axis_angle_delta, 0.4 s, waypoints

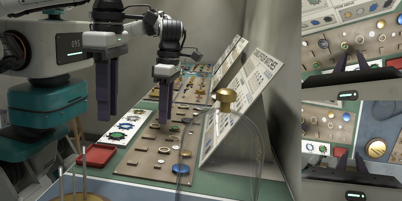R 419 -316 143, 0 0 -100, 8 -100 0, 29. L 473 -33 50, -1 0 -100, -1 -100 0, 38. Base. Camera 675 -837 332, -29 92 -27, 95 31 4

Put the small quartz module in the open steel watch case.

right position: 0.0 0.1 0.0; rotation: -0.64 -0.27 -0.72 0.6
left position: 2.9 2.6 0.0; rotation: 0.02 -0.10 0.99 4.8
base: 0.0 0.0 0.0
